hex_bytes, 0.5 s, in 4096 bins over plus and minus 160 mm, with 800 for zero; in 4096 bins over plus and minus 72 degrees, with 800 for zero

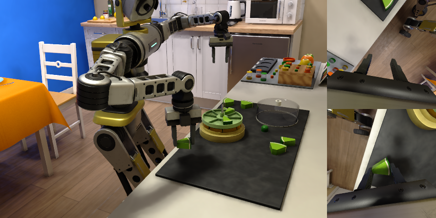R 43 519 945, 0 100 0, 99 0 13, 48. L 265 415 1580, 0 100 0, -100 0 4, 53. Base. Camera 1411, -2 39 92, 100 5 0

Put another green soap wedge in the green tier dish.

AC6C353A78007F27B5A7F800800800800800800857800800800
